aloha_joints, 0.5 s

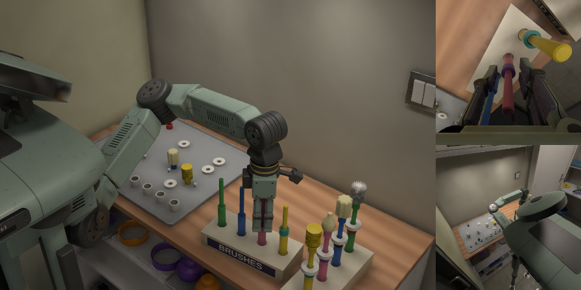R joints -16 112 72 108 63 99 -49, 529 -297 122, 0 0 -100, -77 -64 0, 37. Torso joints 591. Base. Camera -240 -874 993, 60 56 -57, 67 -74 -2
[-0.271, 1.958, 1.252, 1.892, 1.095, 1.732, -0.849, 0.31, 0.591, 0.000, 0.000, 0.000]

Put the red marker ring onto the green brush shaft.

[-0.258, 2.035, 1.175, 1.775, 1.016, 1.824, -0.810, 0.31, 0.591, 0.000, 0.000, 0.000]
